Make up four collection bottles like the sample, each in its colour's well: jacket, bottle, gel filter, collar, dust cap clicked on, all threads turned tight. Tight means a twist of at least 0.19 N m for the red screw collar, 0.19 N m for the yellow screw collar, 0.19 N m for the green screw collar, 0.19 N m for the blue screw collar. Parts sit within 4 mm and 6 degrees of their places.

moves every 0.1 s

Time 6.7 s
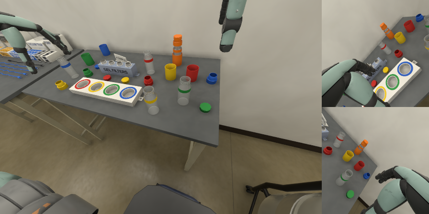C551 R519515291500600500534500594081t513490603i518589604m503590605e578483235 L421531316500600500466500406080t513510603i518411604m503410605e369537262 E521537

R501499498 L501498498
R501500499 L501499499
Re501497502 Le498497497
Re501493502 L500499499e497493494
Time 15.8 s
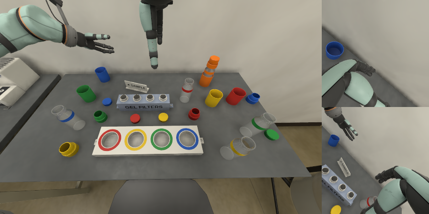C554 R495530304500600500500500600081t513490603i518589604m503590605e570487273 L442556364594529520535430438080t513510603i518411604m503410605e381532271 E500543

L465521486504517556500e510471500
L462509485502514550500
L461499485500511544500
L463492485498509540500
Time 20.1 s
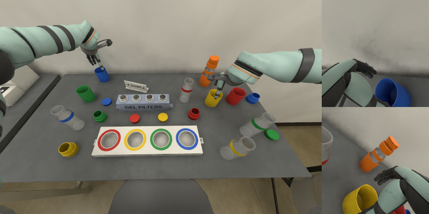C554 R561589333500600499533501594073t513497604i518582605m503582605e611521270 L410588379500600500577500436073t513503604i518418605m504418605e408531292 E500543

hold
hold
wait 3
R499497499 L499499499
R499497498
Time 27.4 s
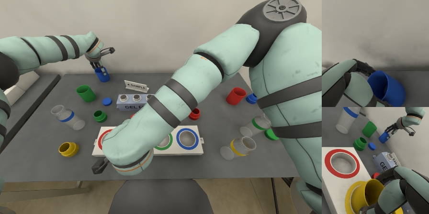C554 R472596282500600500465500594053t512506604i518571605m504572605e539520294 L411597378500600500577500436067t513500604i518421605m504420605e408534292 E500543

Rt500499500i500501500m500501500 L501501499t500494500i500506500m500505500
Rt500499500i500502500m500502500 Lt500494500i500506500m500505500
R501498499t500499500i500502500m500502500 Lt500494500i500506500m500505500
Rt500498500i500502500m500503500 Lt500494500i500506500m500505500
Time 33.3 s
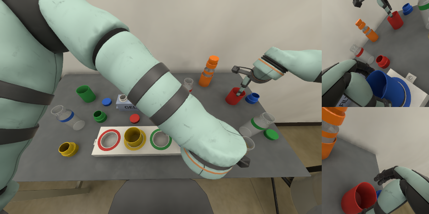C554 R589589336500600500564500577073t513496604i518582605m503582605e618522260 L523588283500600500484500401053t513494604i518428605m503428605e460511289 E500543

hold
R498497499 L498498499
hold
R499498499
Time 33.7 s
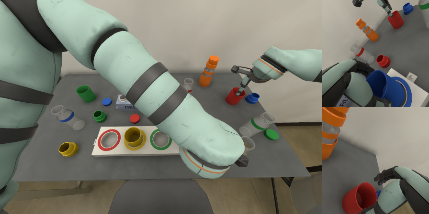C554 R589589336500600500564500577073t513496604i518582605m503582605e618521261 L523588283500600500484500401053t513494604i518428605m503428605e459511290 E500543

L499499499
R500499500 L499501500
R501500501 L499502500
R501501502 L499503499
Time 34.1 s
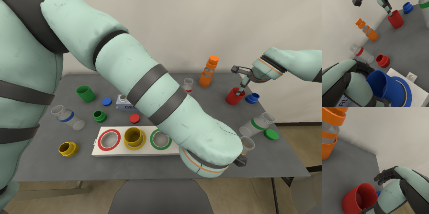C554 R589589336500600500564500577073t513496604i518582605m503582605e618522261 L523589283500600500484500401053t513494604i518428605m503428605e459512290 E500543

R501502502 L498503499
R500503501 L498503499
R499503499 L499503499
R499503499 L499504499
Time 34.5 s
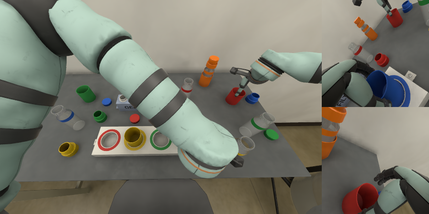C554 R590591337500600500564500577073t513496604i518582605m503582605e617522262 L523591283500600500483500401053t513494604i518428605m503428605e460513290 E500543

R499503499 L499504499
R499503499 L499503499
R499503499 L499503499
R499503499 L499504499
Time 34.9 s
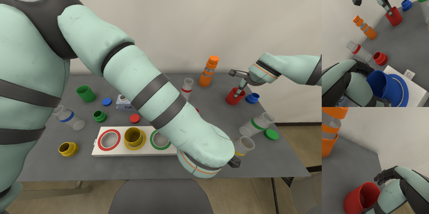C554 R590594337500600500564500577073t513496604i518582605m503582605e617523262 L523593283500600500484500401053t513494604i518428605m503428605e461514291 E500543

R499503498 L499504499
R499503498 L499504499
R499503499 L499504499
R499503499 L499503499
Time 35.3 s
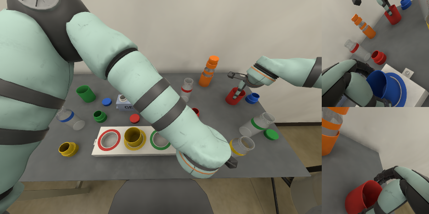C554 R590596337500600500564500577073t513496604i518582605m503582605e617524263 L523596283500600500484500401053t513494604i518428605m503428605e462516291 E500543

R499503499t500503500i499498500m500498500 L499502499t502483498i499511499m501505500
R499502499t500505500i499495500m500495500 Lt501493500i499504500m500502500
R499502499t500505500i500495500 L499498499t500501500i500499500m500499500
Rt500505500i500495500m500495500 Lm500499500
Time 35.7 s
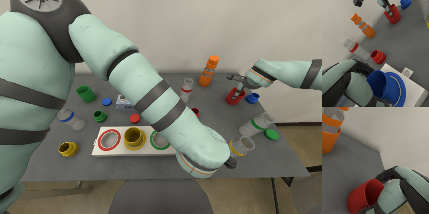C554 R590598337500600500564500577064t513501604i518577605m504578605e617525264 L523596283500600500484500401056t513495604i518427605m503427605e462516291 E500543

Rt500505500i500495500m500495500 Lt499502500i500499500m500498500
Rt500505500i500495500m500495500 Lt500502500i500498500m500498500
Rt500505500i500495500m500495500 Lt500505500i500495500m500495500
Rt499500500i500499500m500495500 Lt500505500i500494500m500495500
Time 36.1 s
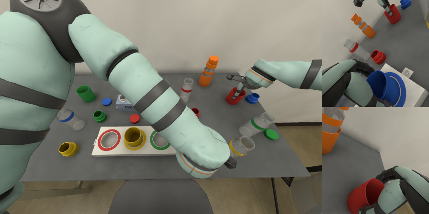C554 R590598337500600500564500577055t513505604i518572605m504573606e617525264 L523596283500600500484500401063t513499605i518423605m503423605e462516291 E500543

Rt500506500i500497500m500499500 Li500496500m500496500
Rt500514499i500492500m500497499 Lt500501500
Rt501522498i500488499m500495499
Ri500488499m500494499
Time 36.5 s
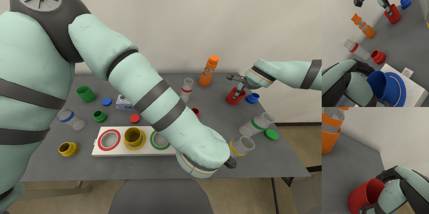C554 R590598337500600500564500577053t513507604i518572605m503573605e617525264 L523596283500600500484500401068t513501604i518420605m503421605e462516291 E500543

Rt501521498i499486499m500491499
L499498499t500502500i500498500m500497500
R499494498 L499493499
R497488497 L499487499t500502500
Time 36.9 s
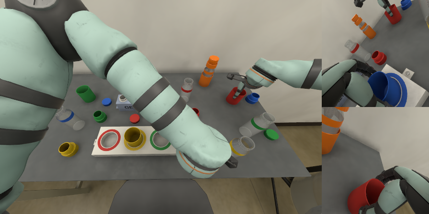C554 R590596337500600500564500577052t513507605i518571605m503572605e617524263 L523595283500600500483500401072t513503604i518418605m503418605e461515291 E500543

R488476492 L495479501
R478464486 L489472506500499500500
R469461481 L477477515500496500500
R463464478500499500500 L466488524500493500500
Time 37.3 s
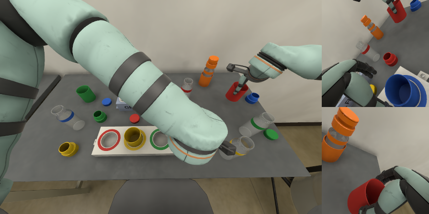C554 R579582331500600500563500577052t513507605i518571605m503572605e616519261 L515586289500600500488500401073t513504604i518418605m503418605e452509291 E500543

R458472477500498500500 L459495530500492500500e455502506
R454482476499497500500 L457498532500492500500
R451491476499496500500 L457499532500492500500
R450496477499496500500 L457498531500492501500
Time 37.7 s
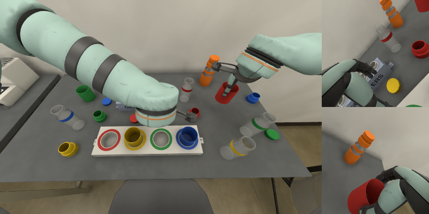C554 R559575320500600500559500580052t513507605i517571605m503572605e611513265 L497584303501600499500499400073t513503604i518418605m503418605e432509291 E500543

R449498478499495500500 L456498531501492501500
R448499479500493500500 L456499531501492500500
R447498481500492500500 L457499531501492500500
R447498483499492501500 L457499532500492501500
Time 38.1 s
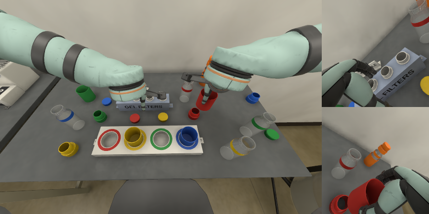C554 R537575312501600500551499586052t513507605i518571605m503572605e597509277 L478585317501600500512500401073t513503604i518418605m503418605e414511287 E500543

R447499485499491501500 L457499532500492501500
R447499486500490501500 L457498531501492500500
R447499488500489501500 L458498531501492500500
R446499490500488500500 L458498531501492501500
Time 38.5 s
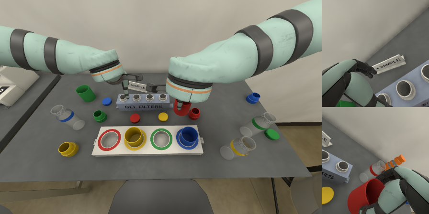C554 R514575306501600500536500593052t513507605i518571605m503572605e578507286 L459585332500600500524499403073t513503604i518418605m503418605e400514281 E500543

R446499492500487500500 L458499532501492501500
R446499493500487501500 L458499532500492500500
R446498495500486502500 L458498532500492500500
R446498497500484501500 L458498531501492501500
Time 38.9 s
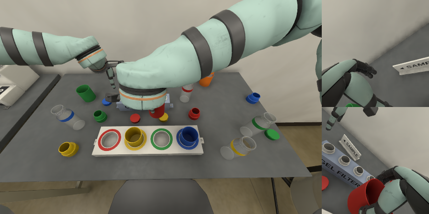C554 R490575304501600500517500599052t513507605i518571605m503572605e558507290 L439585346500600499536499407073t513503604i518418605m503418605e394517278 E500543

R446499499500483501500 L459498531501492501500
R446499500500483501500 L459498532501492500500
R449499502500484501500 L461498531501492500500
R453498503500484502500 L464498528501493501500
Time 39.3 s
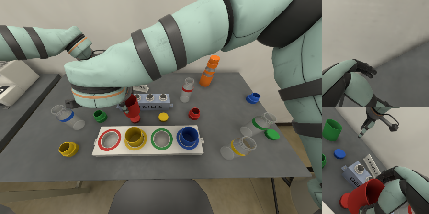C554 R466576304501600500492501600052t513507605i517571605m503572605e541510290 L420585360501600499547499412073t513503604i518418605m503418605e392521278 E500543

R466498503500488502500 L475498520501495501500
R482498502501493501500e491511503 L488497511501497500500
R494498500501496501500e498507503 L497497504
R499499499
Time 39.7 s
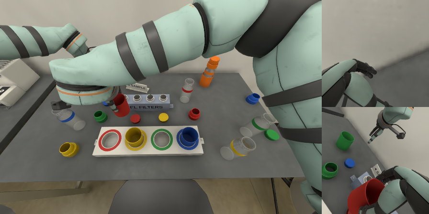C554 R459576305500600500482500598052t513507605i517571605m503572605e535513291 L415585365501600499550499414073t513503604i518418605m503418605e393523280 E500543

hold
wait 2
R501498499
L502498498
R503498499 L503497498
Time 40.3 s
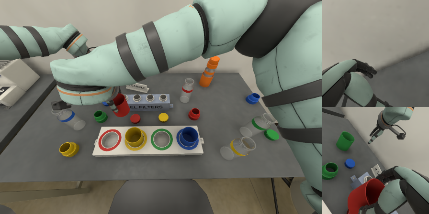C554 R459576306500600500482500598052t513507605i517571605m503572605e535514291 L415585365501600500550500414073t513503604i518418605m503418605e393523280 E500543

L503497498
hold
hold
hold
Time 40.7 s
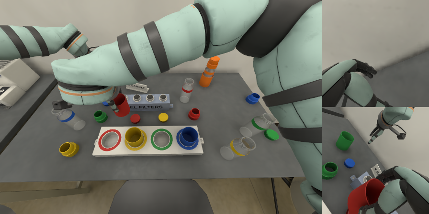C554 R459576306500600500482500598052t513507605i517571605m503572605e536514291 L415585365501600500550500414073t513503604i518418605m503418605e393523280 E500543

B495502500
B484507500
B470514500
L498495493 B460518500
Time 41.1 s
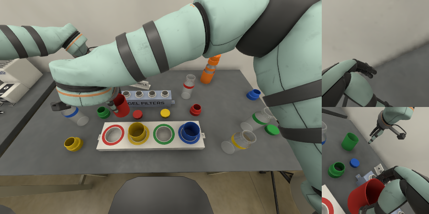C555 R459576304500600500482500598052t513507605i517571605m503572605e535513290 L415585364500600499550499414073t513503604i518418605m503418605e392522279 E500543

L497495492501500500500 B457519500
B462517501
B474511500
B490505500
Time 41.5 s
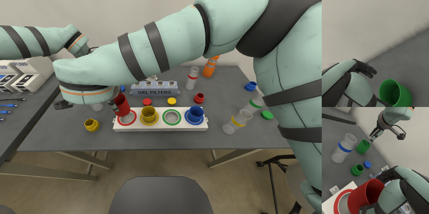C554 R460576307501600501482499598052t513507605i517571605m503572605e538514295 L416585367501600501550500414073t513503604i518418605m503418605e395524284 E500543

hold
hold
hold
hold
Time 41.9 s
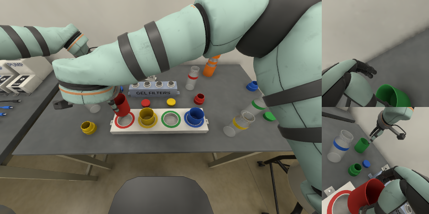C554 R459576305500600500482500598052t513507605i517571605m503572605e535513289 L415585365500600499550499414073t513503604i518418605m503418605e393523278 E500543

hold
hold
hold
hold
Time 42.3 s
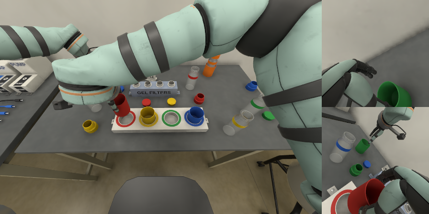C554 R459576306500600500482500598052t513507605i517571605m503572605e536514291 L415585366500600500550500414073t513503604i518418605m503418605e393523280 E500543

hold
R500502497 L499501497
R499508496500501500500 L498504496
R500518497 L499506497
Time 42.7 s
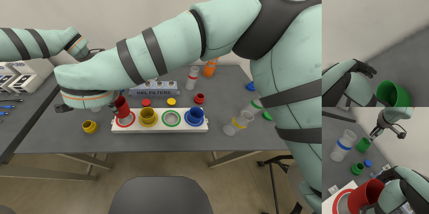C554 R458579305500600500483500598052t513507605i517571605m503572605e535515291 L415587365500600500550500414073t513503604i518418605m503418605e393524280 E500543

R501525499 L500506499
R501521500 L501504500
R501512500 L501500499
hold
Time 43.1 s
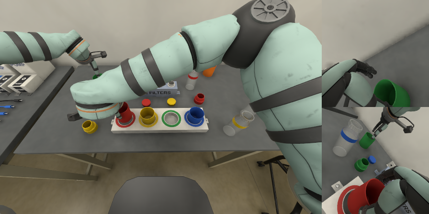C554 R459588305500600500483500599052t513507605i517571605m503572605e533519292 L415589365500600500550500414073t513503604i518418605m503418605e393525280 E500543

R501499498
hold
hold
hold
hold
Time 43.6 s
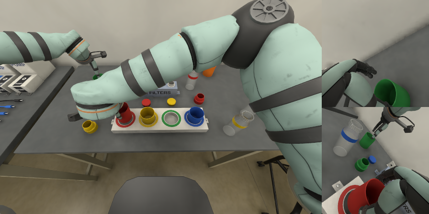C554 R458588305500600500483500598052t513507605i517571605m503572605e533520293 L414589365500600500550500414073t513503604i518418605m503418605e393525280 E500543

R501499498 L501498498
R501501498 L501498497
R501502498 L500500496
R501502498 L499502496
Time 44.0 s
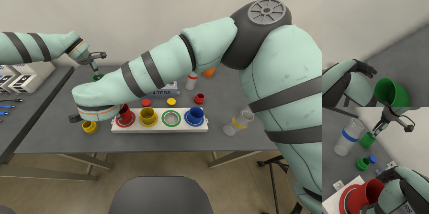C554 R458589305500600500483500598052t513507605i517571605m503572605e533520293 L414590364500600500550500414073t513503604i518418605m503418605e392525280 E500543

R501503498 L499502496
R501503499 L500502497
R501503499 L501503498
R501503499 L501503499
